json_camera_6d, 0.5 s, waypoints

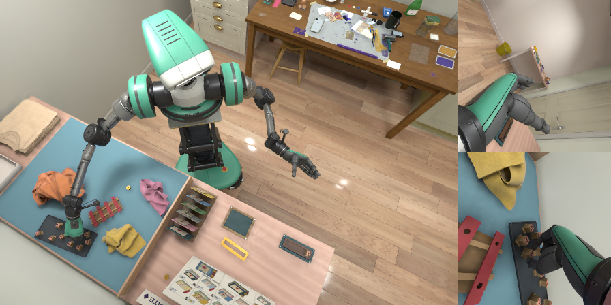R -771 416 1303, -44 51 74, 33 86 -39, 10, tips 15 29 124, 15 65 125, 7 43 73, -10 40 65, -21 39 59. L 335 96 1115, 15 82 -56, -96 -1 -28, 96, tips 15 12 123, 21 -106 124, 4 -106 125, -13 -107 122, -28 -104 102. Base. Camera 1390, -1 -41 -91
{"right": {"position": [-0.771, 0.416, 1.303], "rotation": [0.835, -0.069, 0.546, 0.328, 0.859, -0.393], "gripper": 0.010, "thumb": [0.015, 0.029, 0.124], "index": [0.015, 0.065, 0.125], "middle": [0.007, 0.043, 0.073], "ring": [-0.010, 0.040, 0.065], "little": [-0.021, 0.039, 0.059]}, "left": {"position": [0.335, 0.096, 1.115], "rotation": [0.235, -0.578, -0.781, -0.960, -0.014, -0.279], "gripper": 0.096, "thumb": [0.015, 0.012, 0.123], "index": [0.021, -0.106, 0.124], "middle": [0.004, -0.106, 0.125], "ring": [-0.013, -0.107, 0.122], "little": [-0.028, -0.104, 0.102]}, "base": [0.000, 0.000, 0.000]}

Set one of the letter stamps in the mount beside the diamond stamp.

{"right": {"position": [-0.771, 0.418, 1.309], "rotation": [0.834, -0.068, 0.547, 0.328, 0.859, -0.393], "gripper": 0.000, "thumb": [0.015, 0.036, 0.124], "index": [0.016, 0.057, 0.126], "middle": [0.006, 0.043, 0.074], "ring": [-0.010, 0.041, 0.066], "little": [-0.021, 0.039, 0.060]}, "left": {"position": [0.335, 0.096, 1.115], "rotation": [0.235, -0.579, -0.781, -0.960, -0.014, -0.279], "gripper": 0.096, "thumb": [0.015, 0.012, 0.123], "index": [0.021, -0.106, 0.124], "middle": [0.004, -0.106, 0.125], "ring": [-0.013, -0.107, 0.122], "little": [-0.028, -0.104, 0.102]}, "base": [0.000, 0.000, 0.000]}
